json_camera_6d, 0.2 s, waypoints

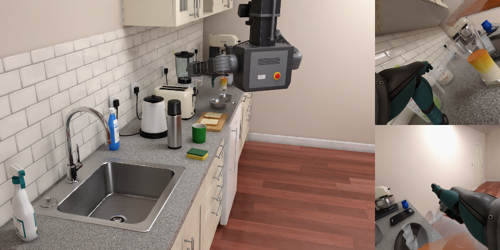R 402 -540 3047, -7 32 95, 93 -32 17, 0, tips 67 95 79, 21 46 62, 5 45 56, -12 43 49. L 182 -365 3061, -27 64 72, 23 77 -59, 96, tips 15 37 106, 21 -129 107, 4 -131 108, -12 -131 105. Base. Camera 1733, 0 -94 -35
{"right": {"position": [0.402, -0.540, 3.047], "rotation": [-0.359, -0.892, 0.273, 0.931, -0.321, 0.174], "gripper": 0.000, "thumb": [0.067, 0.095, 0.079], "index": [0.021, 0.046, 0.062], "middle": [0.005, 0.045, 0.056], "ring": [-0.012, 0.043, 0.049]}, "left": {"position": [0.182, -0.365, 3.061], "rotation": [0.933, -0.006, 0.360, 0.233, 0.770, -0.593], "gripper": 0.096, "thumb": [0.015, 0.037, 0.106], "index": [0.021, -0.129, 0.107], "middle": [0.004, -0.131, 0.108], "ring": [-0.012, -0.131, 0.105]}, "base": [0.000, 0.000, 0.000]}

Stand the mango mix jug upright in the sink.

{"right": {"position": [0.402, -0.540, 3.047], "rotation": [-0.366, -0.888, 0.278, 0.928, -0.329, 0.173], "gripper": 0.001, "thumb": [0.064, 0.096, 0.080], "index": [0.023, 0.048, 0.058], "middle": [0.005, 0.047, 0.052], "ring": [-0.012, 0.045, 0.046]}, "left": {"position": [0.181, -0.366, 3.061], "rotation": [0.934, -0.005, 0.358, 0.231, 0.772, -0.593], "gripper": 0.095, "thumb": [0.016, 0.036, 0.107], "index": [0.021, -0.130, 0.107], "middle": [0.004, -0.131, 0.108], "ring": [-0.012, -0.131, 0.105]}, "base": [0.000, 0.001, 0.000]}
